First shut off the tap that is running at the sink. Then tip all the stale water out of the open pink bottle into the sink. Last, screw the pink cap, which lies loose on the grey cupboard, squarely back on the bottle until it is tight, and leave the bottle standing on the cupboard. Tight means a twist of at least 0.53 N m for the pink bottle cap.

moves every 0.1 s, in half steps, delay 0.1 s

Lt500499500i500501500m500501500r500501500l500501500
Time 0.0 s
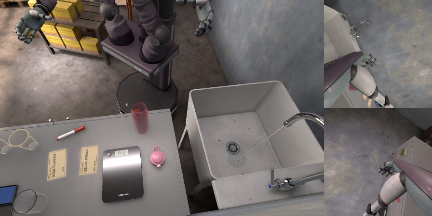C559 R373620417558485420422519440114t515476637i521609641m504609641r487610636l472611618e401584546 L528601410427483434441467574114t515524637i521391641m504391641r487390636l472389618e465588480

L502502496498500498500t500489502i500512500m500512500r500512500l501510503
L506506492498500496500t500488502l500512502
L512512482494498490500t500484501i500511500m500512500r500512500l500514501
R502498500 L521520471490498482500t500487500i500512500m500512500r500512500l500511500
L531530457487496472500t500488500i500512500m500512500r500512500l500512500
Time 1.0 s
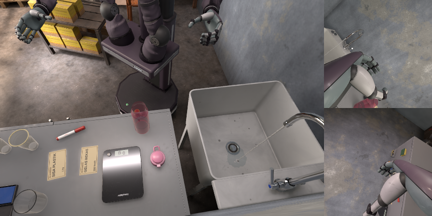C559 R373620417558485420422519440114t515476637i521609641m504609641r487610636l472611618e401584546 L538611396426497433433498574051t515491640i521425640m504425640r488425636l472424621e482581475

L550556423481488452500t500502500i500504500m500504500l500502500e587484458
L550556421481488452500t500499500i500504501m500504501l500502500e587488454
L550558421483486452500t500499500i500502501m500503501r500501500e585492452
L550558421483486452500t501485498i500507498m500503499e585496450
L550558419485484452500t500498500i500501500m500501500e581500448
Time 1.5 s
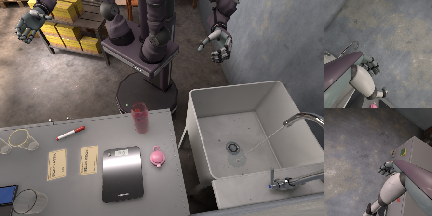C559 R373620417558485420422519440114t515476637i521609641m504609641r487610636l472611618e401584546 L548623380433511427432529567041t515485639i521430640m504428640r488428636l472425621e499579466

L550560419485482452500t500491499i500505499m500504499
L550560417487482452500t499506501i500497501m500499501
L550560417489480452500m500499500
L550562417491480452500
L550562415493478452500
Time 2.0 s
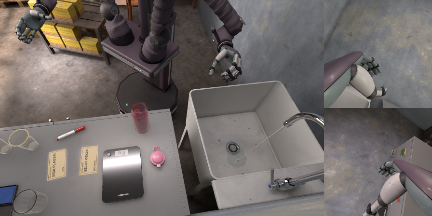C559 R374620417558485420422519440114t515476637i521609641m504609641r487610636l472611618e401584546 L559635364448525419438555556043t515487640i521429641m504429640r488428636l472425621e515581456

L550564415495478452500
L550564413497476452500
L550564411499476452500
L550564409501476452500
L552566409505476452500
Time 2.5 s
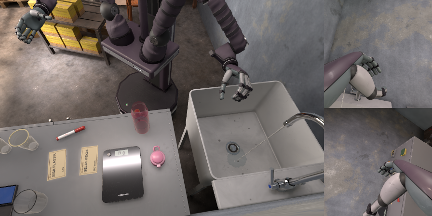C559 R374620417558485420422519440114t515476637i521609641m504609641r487610636l472611618e401584546 L571650344473538412453575547043t515487640i521429641m504428640r488428636l472425621e528586446

L552568407507478452500
L552566407511478452500
L552566405513478452500
L552566405515478452500
L552568405517480454500
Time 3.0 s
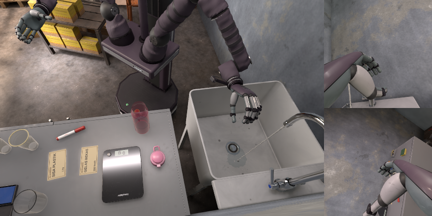C559 R374620417558485420422519440114t515476637i521609641m504609641r487610636l472611618e401584546 L582663328496549413470583548043t515487640i521429641m504428640r488428636l472425621e539594436

L556568411517482458500
L562568418517484464500e547558445
L570568430515488470500e549564447
L578568442511490478500e551568451
L577562458506494486500
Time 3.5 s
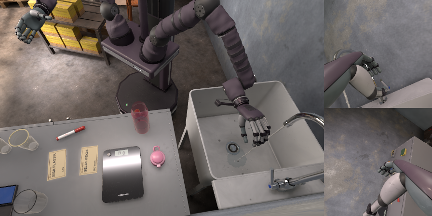C559 R374620417558485420422519440114t515476637i521609641m504609641r487610636l472611618e401584546 L595677312517557419485582555043t515487640i521429641m504428640r488428636l472425621e549605425

L573554472
L558542483
L542530491
L526516495
hold
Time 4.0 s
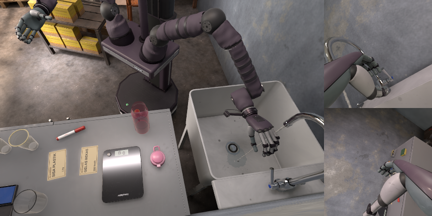C559 R374620417558485420422519440114t515476637i521609641m504609641r487610636l472611618e401584546 L607686308519557420486582556043t515487640i521429641m504428640r488428636l472425621e555615420

hold
hold
hold
hold
hold
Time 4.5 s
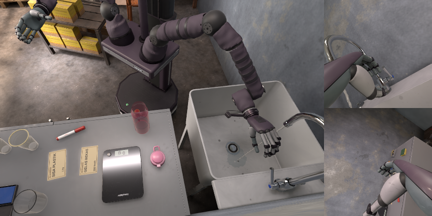C559 R374620417558485420422519440114t515476637i521609641m504609641r487610636l472611618e401584546 L607686308520557420486582556043t515487640i521429641m504428640r488428636l472425621e556615419

hold
L498496504
hold
hold
hold
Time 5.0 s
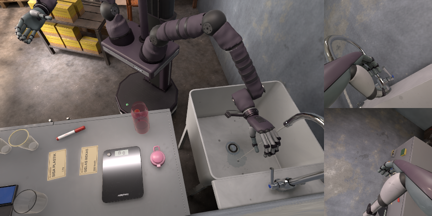C559 R374620417558485420422519440114t515476637i521609641m504609641r487610636l472611618e401584546 L607686308520557420486582556043t515487640i521429641m504428640r488428636l472425621e555615420

L500496500
L500498494
L500500482
L501506464
L501508448
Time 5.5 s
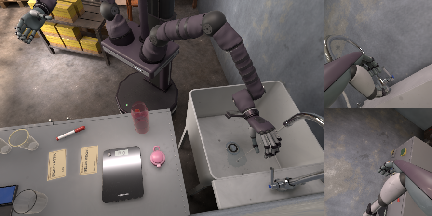C559 R374620417558485420422519440114t515476637i521609641m504609641r487610636l472611618e401584546 L607687305520557420486582556043t515487640i521429641m504428640r488428636l472425621e556617418

L504508434
L504506426
L504500428
L506496432
L508494438i500495501
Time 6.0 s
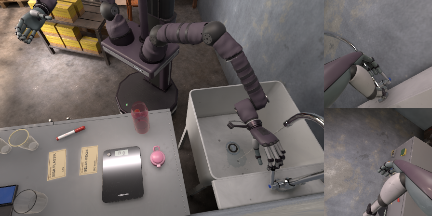C559 R374620417558485420422519440114t515476637i521609641m504609641r487610636l472611618e401584546 L608687293519557420487582555042t515487640i521432640m504428640r488428636l472425621e557625412

L507500444i500496501
L507502454i500496501
L505498464
L505496474i500493501
L504498482
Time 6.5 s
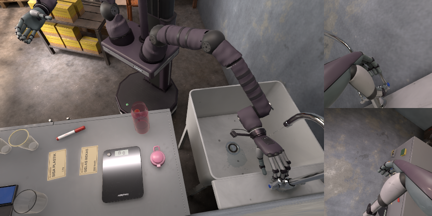C559 R374620417558485420422519440114t515476637i521609641m504609641r487610636l472611618e401584546 L609687284519557420487582555042t515487640i521432640m504428640r488428636l472425621e557631408

Li499492502
Li499491502
L502500496i499490502m500500501
Li499489502m500499501
L502500496i499488503
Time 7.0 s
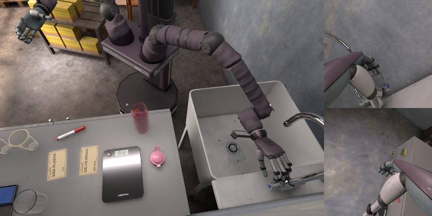C559 R373620417558485420422519440114t515476637i521609641m504609641r487610636l472611618e401584546 L609687283520557420487582555041t515487640i521433639m503429640r488428636l472425621e557632408

Li499487503m501499501
Lt500505500i499481502m501493501r500495500l500495500
L502498502t500517500i499466500m501483501r500485500l500486500
L500496512t501528500i498452497m502470500r500479501l500473500
L493486528502500504500i498446493m502460497r500476500l500478501
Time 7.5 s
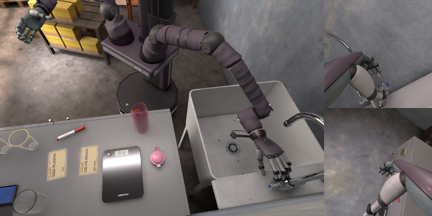C559 R374620417558485420422519440114t515476637i521609641m504609641r487610636l472611618e401584546 L609689285519557421487582556081t515511641i522419640m503410641r487409637l472402622e557631408

L485476542500502506500t500513499i497446491m503464496r500483499l500488500
L470470559502506510500t500506499i495455489m504475496
L450480579504510518500i495490496l500498499
R498500504 L424482586505516526500i501520508m499510503e483420554
L406482586505520532500i501526509m498515503l500498499
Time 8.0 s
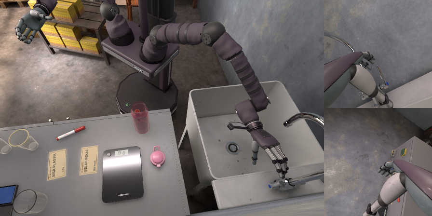C559 R374620417558485420422519440114t515476637i521609641m504609641r487610636l472611618e401584546 L602685295512559420483580557114t515520639i519376634m506382638r487396636l472395621e555620414

L394484581507524538500i502520506m498514503
L386486579509528542500m499507501
L382486577513528544500
L380486577513528544500
L378486575515528544500
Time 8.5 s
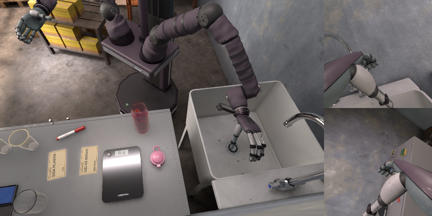C559 R374620417558485420422519440114t515476637i521609641m504609641r487610636l472611618e401584546 L580683310483563424473571565109t515520639i521396640m504396640r487396636l472395621e549607423

L378486575517528544500
L378486573519526542500
L378486573521526543500
L378488573523524543500
L378488573525524543500
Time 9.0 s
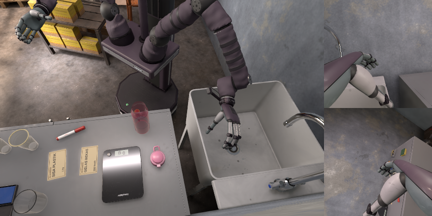C559 R374620417558485420422519440114t515476637i521609641m504609641r487610636l472611618e401584546 L555681324454561436466554577109t515520639i521396640m504396640r487396636l472395621e542598430

L378488573527524541500
L378488571527522541500
L378488571529522539500
L378490571531520539500
L378492571533520537500
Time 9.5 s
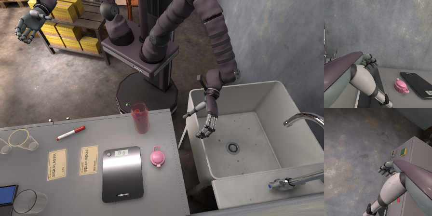C559 R373620417558485420422519440114t515476637i521609641m504609641r487610636l472611618e401584546 L531679338430555455466530589109t515520639i521396640m504396640r487396636l472395621e534591437

L378494567533520535500
L382500559531518531500
L389506549527514527500
L403514538521512521500
L419516526516508514500
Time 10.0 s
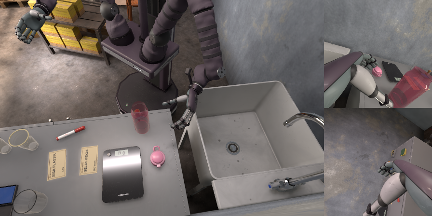C559 R373620417558485420422519440114t515476637i521609641m504609641r487610636l472611618e401584546 L507679349415546473472505596109t515520639i521396640m504396640r487396636l472395621e529587441

L442518515510506508500
L462516505
L478510501
hold
hold
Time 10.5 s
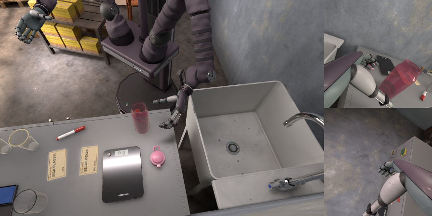C559 R373620417558485420422519440114t515476637i521609641m504609641r487610636l472611618e401584546 L499681351413544477475500597109t515520639i521396640m504396640r487396636l472395621e529588440

hold
hold
L490502500t500494500i500506500m500505500r500506500l500503499
L478504497
L452508491t500495500i500506500m500505500r500506500l500503499
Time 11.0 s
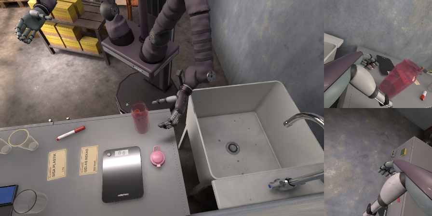C559 R373620417558485420422519440114t515476637i521609641m504609641r487610636l472611618e401584546 L498682350413544477475500597099t515514640i521401640m504400640r487401636l473398621e529588439

L430510486t500494500i500506500m500505500r500506500l500504500
L412512480t500493500i500506500m500505500r500505500l500505500
L406510480500498500500i500505500m500505500r500505500l500505500
L414508480t500495500i500505500m500505500r500505500l500504500
L430504484t500494500i500505500m500505500r500505500l500505500
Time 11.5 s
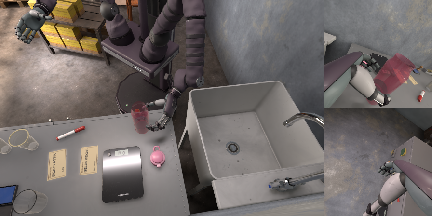C559 R373620417558485420422519440114t515476637i521609641m504609641r487610636l472611618e401584546 L483684347413544477474500597082t515506640i521410640m504408640r488409636l473405621e529589436

L450500489i500505500m500505500r500505500l500505500
L468500495t500495500i500505500m500505500r500505500l500504500
Lt499500500i500505500m500505500r500505500l500505500
L492498500t500501500i500505500m500505500r500505500l500505500
Li500505500m500505500r500505500l500505500
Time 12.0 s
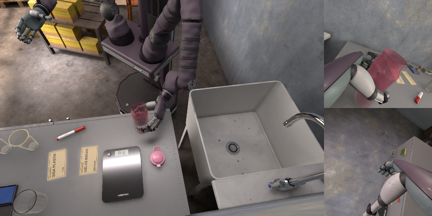C559 R373620417558485420422519440114t515476637i521609641m504609641r487610636l472611618e401584546 L476685345413544477474500597069t515501640i521418640m504416640r488417636l473414621e529590434

Lt500501500i500505500m500505500r500505500l500505500
Li500505500m500505500r500499500l500505500
Li500505500m500505500l500505500
Li500505500m500505500l500505500
Li500505500m500501500l500505500
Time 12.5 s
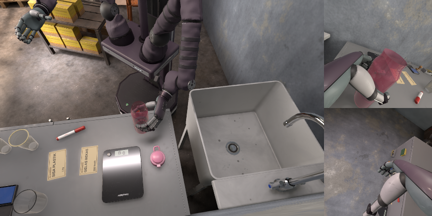C559 R373620417558485420422519440114t515476637i521609641m504609641r487610636l472611618e401584546 L476684345413544477474500597063t515502640i521426640m504423641r488417636l473422621e529590434

Li500501500m500499500l500505500
Lt500484501i500506499m500504499r500502500l500504500
Lt501467498i499515496m500509498r500504500
Lt502455493i499522493m500513496r500506499
Li499523493r500506499l500503500
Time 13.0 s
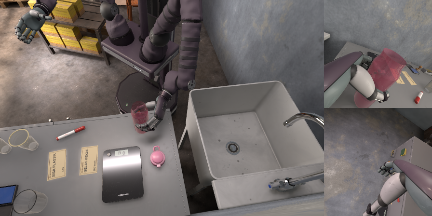C559 R373620417558485420422519440114t515476637i521609641m504609641r487610636l472611618e401584546 L476684345413544477474500597056t516496640i521427641m504424641r487420636l472424621e529590434

Lt501457491i499527491m501518495
Lr501506499
hold
L500496502
L500490502
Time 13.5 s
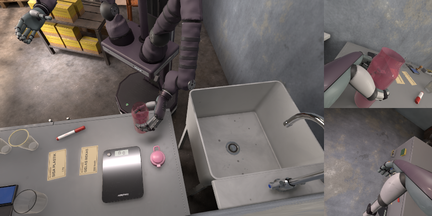C559 R373620417558485420422519440114t515476637i521609641m504609641r487610636l472611618e401584546 L476684345414544476474500597055t517495640i522427641m504423641r488420636l472424621e529590434

L500480502
L504462504500500502500t498459492m500519495l501504499
L512446504500498502500
L528438507502494506500
L550436511502488510500
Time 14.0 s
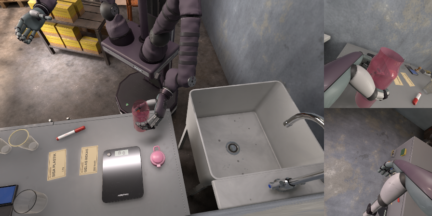C559 R373620417558485420422519440114t515476637i521609641m504609641r487610636l472611618e401584546 L477678345413543476473500596055t517495640i522427641m504423641r488420636l472425620e527587440

L580448516504480516500
L606462521505474520500t497459491l502504500e477482543
L627480523507468524500
L639492526507466528500
L647498526507464530500
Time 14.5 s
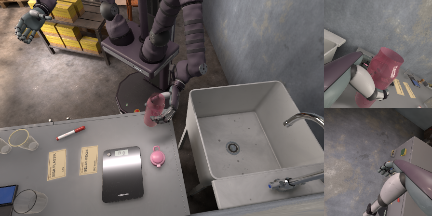C559 R373620417558485420422519440114t515476637i521609641m504609641r487610636l472611618e401584546 L497671348413533462458492590054t517495640i522427641m504423641r488419636l473424621e523584448

L649500528507462530500
L651500528507462530500
L649502528507462530500
L649502528507462530500
L649502528507462530500t497459491l501504500
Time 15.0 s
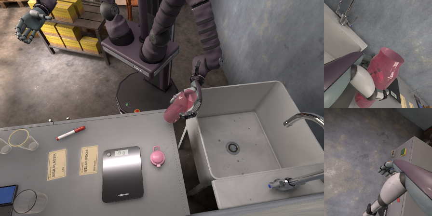C559 R373620417558485420422519440114t515476637i521609641m504609641r487610636l472611618e401584546 L526671352420518442440477576054t516495640i522427641m504423641r488419636l473424621e526584447

L649500528507462530500
L647500528507462530500
L643500526507462530500
L639500526507464528500
L625500523505468524500
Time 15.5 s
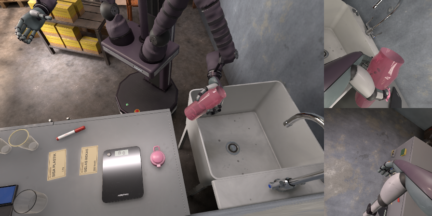C559 R374620417558485420422519440114t515476637i521609641m504609641r487610636l472611618e401584546 L555670356435506424429461558054t515494640i522427641m504423641r488419636l473423621e530586445

L608500519505472522500
L580498514504478516500
L554498511504484512500
L530496507
hold
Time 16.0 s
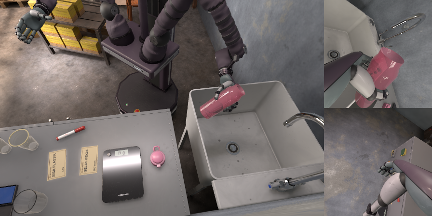C559 R374620417558485420422519440114t515476637i521609641m504609641r487610636l472611618e401584546 L572671358446502416426451547054t515494640i522427641m504423641r488419636l473423621e533588444

hold
hold
hold
L500500502500500504500
L500502502498500510500
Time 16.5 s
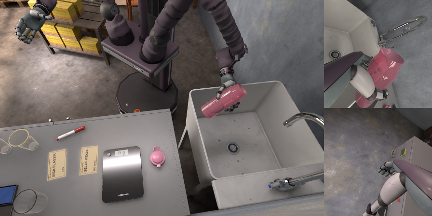C559 R374620417558485420422519440114t515476637i521609641m504609641r487610636l472611618e401584546 L572670358446502416426451546054t515494640i522427641m504423641r488419636l473423621e533588444

L500508502498500518500
L500512502495502528500
L500518502495502536500
L500520502493502544500
L502522504493502548500
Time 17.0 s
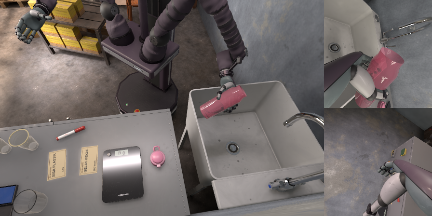C559 R374620417558485420422519440114t515476637i521609641m504609641r487610636l472611618e401584546 L572673358446490416436440548054t515494640i522427641m504423641r488419636l473423621e538591440

L502520504493502548500
L502518504493502548500
L502516502491502546500e540532483
L504514502491502544500
L504510502491502542500
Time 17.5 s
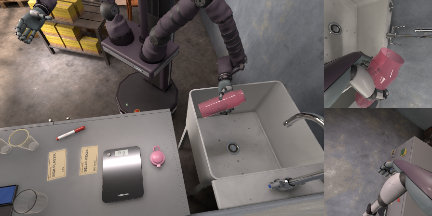C559 R374620417558485420422519440114t515476637i521609641m504609641r487610636l472611618e401584546 L573676358452469418458426553054t515494640i522427641m504423641r488419636l473423621e546597436

L504508502491500542500
L504508502491500542500
L504506502491500542500t503456490i498527492r500506499l499502500
L504504504493500542500
L504498504493500542500
